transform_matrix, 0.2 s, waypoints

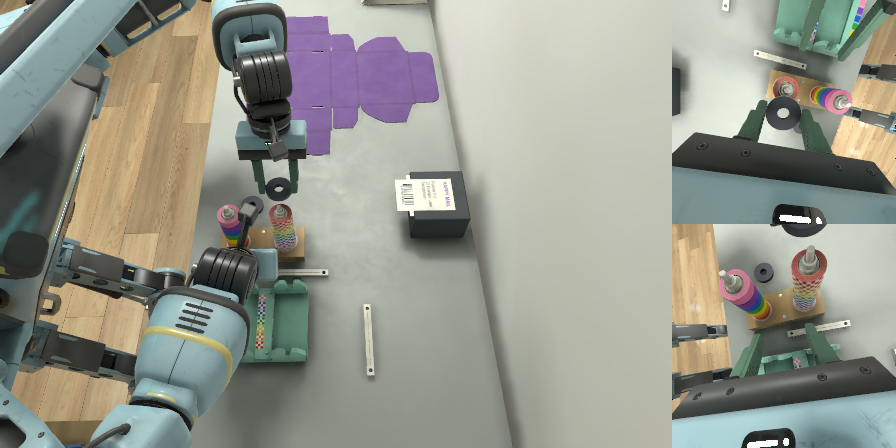R 423 -29 116, 0 58 -81, 100 0 0, 58. L 470 80 176, 0 -26 -97, -100 0 0, 46. Base. Camera 574 -431 882, 0 52 -85, 100 -1 -1
right matrix: -0.003 1.000 0.001 0.423 0.815 0.002 0.580 -0.029 0.580 0.003 -0.815 0.116; gripper: 0.058
left matrix: 0.001 -1.000 -0.001 0.470 -0.967 -0.001 -0.256 0.080 0.256 0.002 -0.967 0.176; gripper: 0.046
base: 0.000 0.000 0.000

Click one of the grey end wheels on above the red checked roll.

right matrix: -0.003 1.000 0.002 0.424 0.814 0.001 0.581 -0.030 0.581 0.003 -0.814 0.116
left matrix: 0.001 -1.000 0.000 0.472 -0.967 -0.001 -0.256 0.058 0.256 0.000 -0.967 0.172; gripper: 0.034
